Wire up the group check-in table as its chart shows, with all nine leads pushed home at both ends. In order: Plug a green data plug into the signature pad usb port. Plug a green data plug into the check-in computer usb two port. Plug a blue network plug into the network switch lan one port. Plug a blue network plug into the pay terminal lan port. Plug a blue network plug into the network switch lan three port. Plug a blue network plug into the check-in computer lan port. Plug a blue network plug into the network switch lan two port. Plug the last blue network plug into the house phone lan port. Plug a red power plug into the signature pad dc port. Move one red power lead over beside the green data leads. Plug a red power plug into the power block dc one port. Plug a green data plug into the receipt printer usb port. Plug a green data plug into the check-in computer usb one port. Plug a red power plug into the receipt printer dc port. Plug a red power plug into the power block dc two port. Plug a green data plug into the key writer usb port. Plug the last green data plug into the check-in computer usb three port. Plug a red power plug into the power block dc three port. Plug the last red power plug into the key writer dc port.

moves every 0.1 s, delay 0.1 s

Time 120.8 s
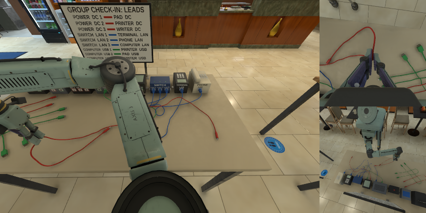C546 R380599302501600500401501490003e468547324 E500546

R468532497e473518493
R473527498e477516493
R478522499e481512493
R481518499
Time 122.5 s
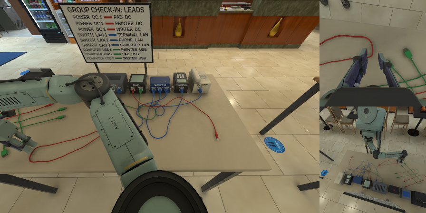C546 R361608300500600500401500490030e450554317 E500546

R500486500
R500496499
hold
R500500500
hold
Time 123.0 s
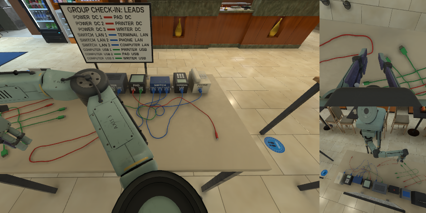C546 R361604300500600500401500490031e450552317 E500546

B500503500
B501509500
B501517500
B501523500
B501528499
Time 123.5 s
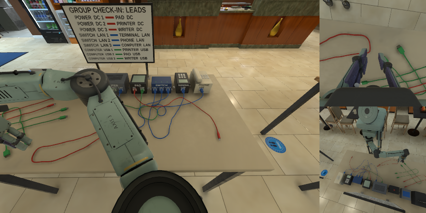C546 R361604300500600500401500490030e450552317 E500546

B502532499
B502536499
B502538500
B502539500
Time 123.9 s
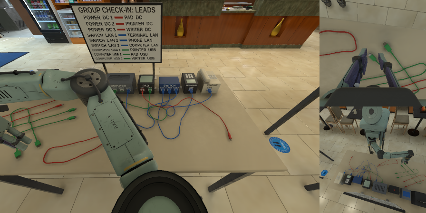C546 R361604300500600500401500490030e448552317 E500546

B502540499
B502539499
B502536500
B502533500
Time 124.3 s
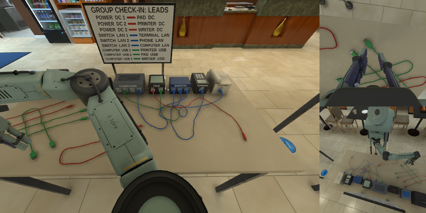C546 R361604300500600500401500490030e448552317 E500546

B501529499
B501525499
B501519500
B501513500
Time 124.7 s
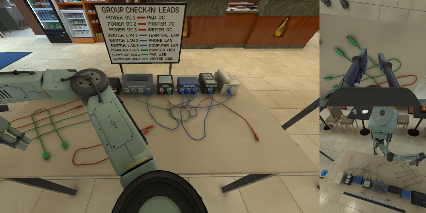C546 R361604300500600500401500490030e449552317 E500546

hold
hold
hold
hold
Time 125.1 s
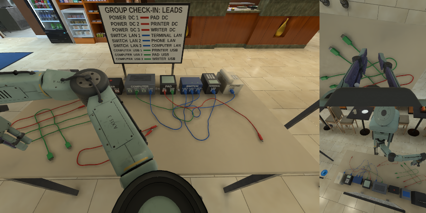C546 R361604300500600500401500490030e450552317 E500546

hold
hold
R517500503500512500500
R535500507500526500500
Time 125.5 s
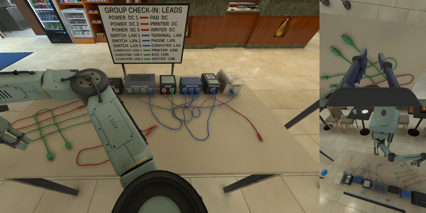C546 R362604300500600500400500493030e452552318 E500546

R549499511500535500500e548488521
R556499511499541500500e555484519
R561500512499544500500e558495519
R561500512499544499500e558501516
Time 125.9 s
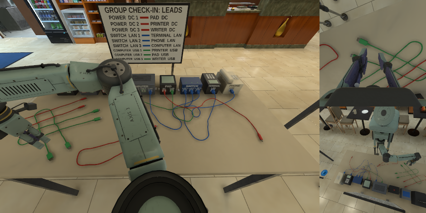C546 R381604304499600501408499539030e469547325 E500546

R562500513499546499500e561496510
R562500513499545499500e562503508
R561500512499544499500e561504503
R562500513499546499500e564496495
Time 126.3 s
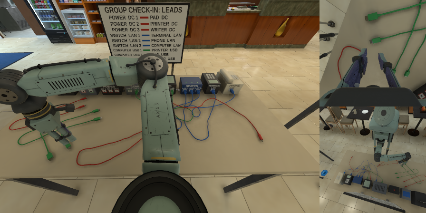C546 R411604309499600500461499592030e504548330 E500546

R561500512499545499500e563491487
R561500512499545499500e563505487
R562500512499545499500e563508482
R561500512500544499500
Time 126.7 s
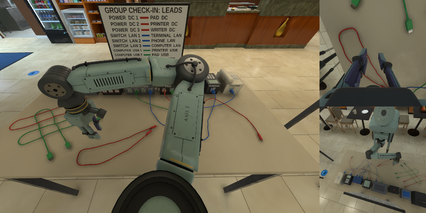C546 R435604314499600500520500598030e525548326 E500546

R561499512500544499500
R562500512499545499500e559494458
R562500513499546499500e555493452
R562500513499545499500e549494449
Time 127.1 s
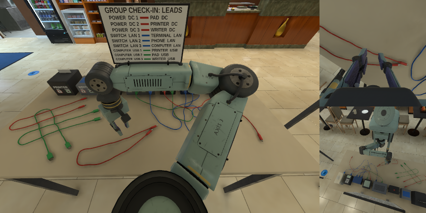C546 R465604319499600500582501557030e558546304 E500546

R560500511499544499500e542496448
R561500510500544499500e536496445
R561500507500544499500e531496443
R562500502500545499500e526495440
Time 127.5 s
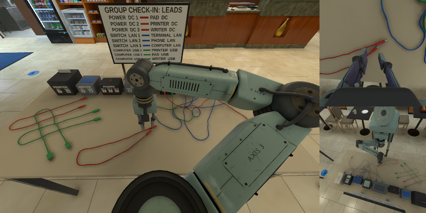C546 R492604324499600500600501493030e575545280 E500546

R563501499500545499500
R562501498500544499500e520512447
R561501497500544499500e515515452
R561502497500544499500e508505452
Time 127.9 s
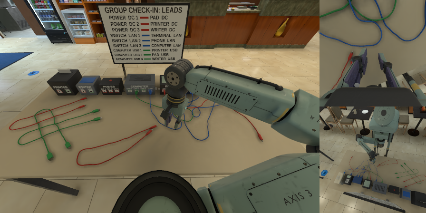C546 R519605323499600500572501431030e583549255 E500546

R562501497500544499500e502497454
R561501497500543499500e499495460
R562501498500544499500e497494466
R562501498500544499500e495492472
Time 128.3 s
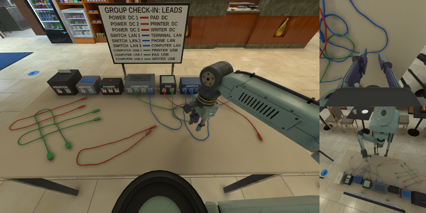C546 R543605321499600500521500402030e584548240 E500546

R562501497500544500500e495494478
R562501497500545500500e497498484
R562501498500544499500e502510491
R562502498500544499500
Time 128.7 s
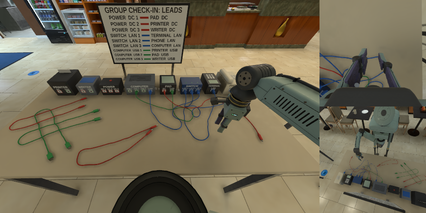C546 R571606319499600500455499411030e582547230 E500546

R562502498500544499500
R562501498500544499500
R557501498500541499500e500497507
R551501499500537499500e500496510
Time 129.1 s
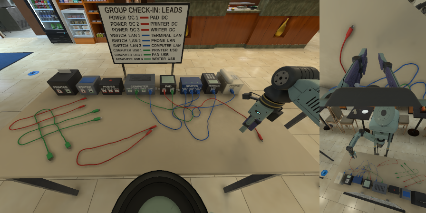C546 R601606318499600500406499467030e583549230 E500546

R540500499500529498500
R528501500500520498500
R515501501500510499500
hold
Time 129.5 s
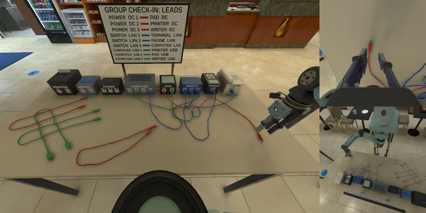C546 R617606316499600500400499507030e583549233 E500546

R499500501500500499500
hold
hold
R501514500
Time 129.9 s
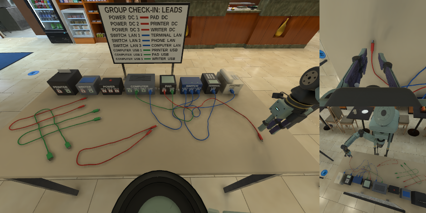C546 R618606317500600500400500507030e583549233 E500546

R501528499
R501529499e503511497
R500521499
R500511500
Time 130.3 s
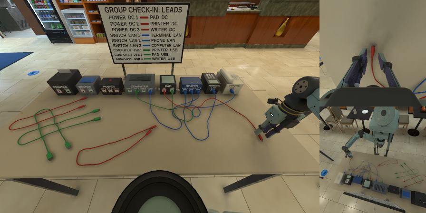C546 R618616316500600500400500507030e584553233 E500546

hold
R500500500
R500500500500500500470
hold
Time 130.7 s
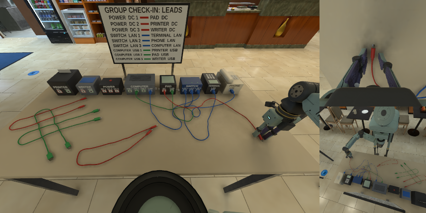C546 R618619316500600500400500507031e585554232 E500546

hold
hold
hold
hold
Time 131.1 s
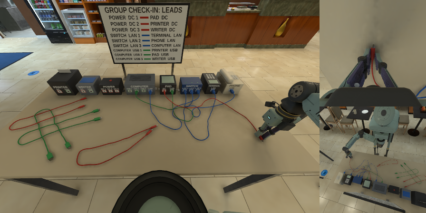C546 R618619316500600500400500507010e585554232 E500546

hold
hold
hold
hold
